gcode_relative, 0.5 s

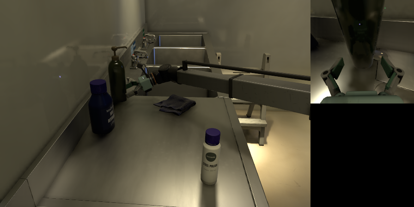R 975 -621 938, 89 29 -34, 31 -95 0, 96. Base. Camera 690 551 1465, 10 -89 -45, -99 -10 -2

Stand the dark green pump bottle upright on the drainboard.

G91 G1 X23.9 Y7.7 Z-1.5
